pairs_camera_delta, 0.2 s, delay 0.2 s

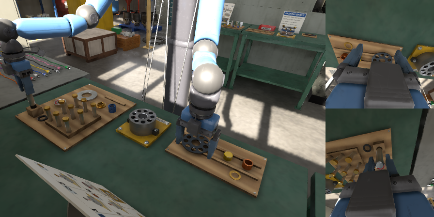R -541 -77 786, -5 83 55, -83 -34 43, 34. L 97 114 601, -5 83 55, -83 -34 43, 94. Base. Camera 516, 5 -83 -55

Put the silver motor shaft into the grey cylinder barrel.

R: position x=+0 y=+4 z=+3 rotation rx=-0.1 ry=-0.1 rz=+0.1 grip=-34 | L: position x=+0 y=+0 z=+0
